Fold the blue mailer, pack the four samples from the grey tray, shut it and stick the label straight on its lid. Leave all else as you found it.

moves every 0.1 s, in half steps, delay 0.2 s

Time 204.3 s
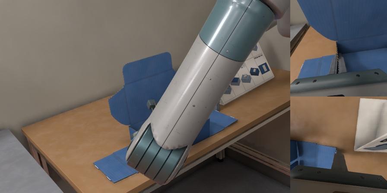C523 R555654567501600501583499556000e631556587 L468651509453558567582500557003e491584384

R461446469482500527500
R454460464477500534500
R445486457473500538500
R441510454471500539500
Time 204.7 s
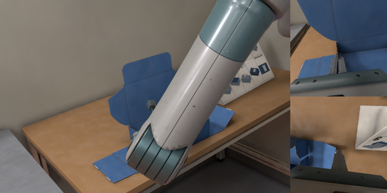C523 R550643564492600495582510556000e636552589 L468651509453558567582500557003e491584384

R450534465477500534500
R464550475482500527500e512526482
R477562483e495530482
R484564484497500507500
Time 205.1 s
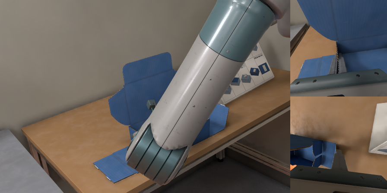C523 R541645558472594480577534553000e640555586 L468651509453558567582500557003e491584384

R486546488502500500500
R490524489504500497500
R490502489506502499500
R490486487511504504500
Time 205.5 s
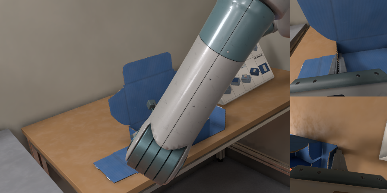C523 R539654557468592478576539552000e637559584 L468651509453558567582500557003e491584384

R487468484516508512500
R483452482521510517500
R479444479525512519500
R472442476525512521514
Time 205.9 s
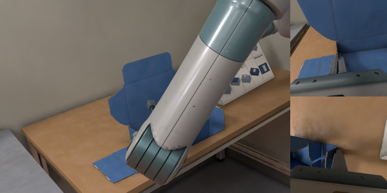C523 R538652556466593484577537553000e638560584 L468651509453558567582500557003e491584384

R468444472525512521506
R465448471525512521515
R465458471525514521500
R463466469525514521520e482550460
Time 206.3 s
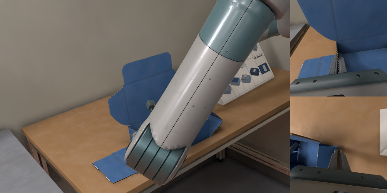C523 R534642553455589504577537553004e641565579 L468651509454558567583500556003e491584384

R461478469525514519500
R459486466525512517518
R454488462525512517500
R452484463522510515500
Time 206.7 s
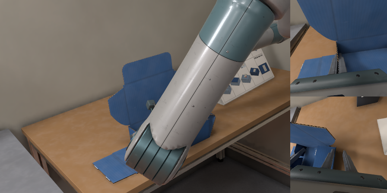C523 R527636548446581521577538552050e638574572 L468651509454558567583500556003e491584384

R463486471516508510500
hold
hold
hold
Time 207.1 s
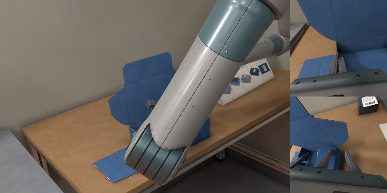C523 R520634543441573534577538552053e632582563 L469651509454558567582500557003e491584384

hold
R491504491512504502505
R482510485523508507516
R476520477530510512500e469544438
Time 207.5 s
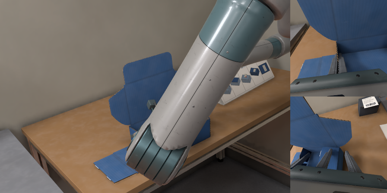C523 R520634542441573534577538552054e632583562 L469651509454558567582500557003e491584384

R479522481530512514500
R486528484531510508500
R490530489532508497500
R497528494532506487500
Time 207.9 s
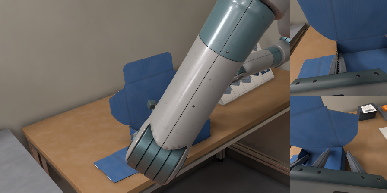C523 R516637539439562549578534553070e627590552 L469651509454558567582500557003e491584384

R502524498533504479489
R504522499532502471500e447512469
R507520503528500468487
R505522507519500475500
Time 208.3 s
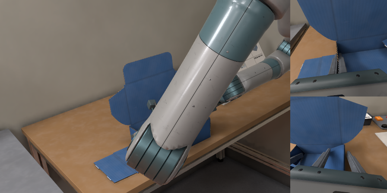C523 R515641538444556561581520556061e622594545 L469651509454558567582500557003e491584384

R508526511508500485490
R511524517501500494488
R511518517498500498487
R509510519
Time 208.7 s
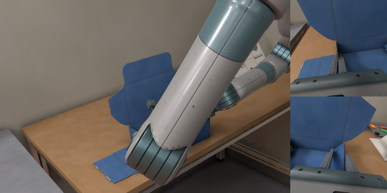C523 R516645540453555569582499557037e616595542 L469651509453558567582500557003e491584385

R509508519500502500492
R509510519
R508512515
R506512513500502500479
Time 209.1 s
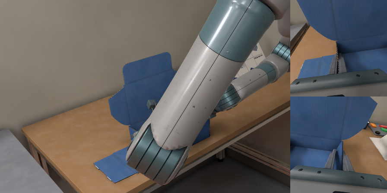C523 R517647542453556568582500557021e618594544 L469652509453558567582500557003e492584385

hold
hold
hold
hold
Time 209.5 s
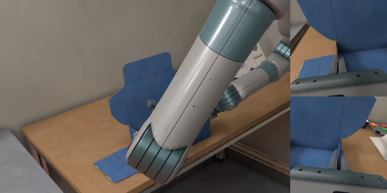C523 R518648543452556568582500557009e619594544 L469652509453558567582500557003e491584385

hold
hold
hold
hold
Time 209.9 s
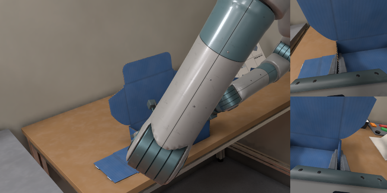C523 R518649543452556568582500557008e619594544 L469652509453558566582500557003e491584385

hold
R501516504
R501526504
R501530504e493504495
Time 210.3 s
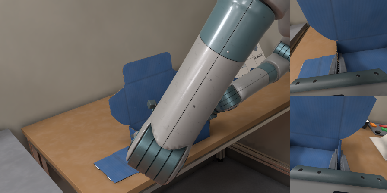C523 R518649543453556568582500557008e619594544 L469652509453558566582500557003e491584385

R501530504500502500509
hold
L504502499505502503522
hold
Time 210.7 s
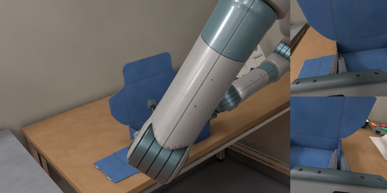C523 R518649543453557567582500557009e618594544 L469652509453558566582500557003e491584385

hold
hold
R499510506509502505514 L503496495
L512460484
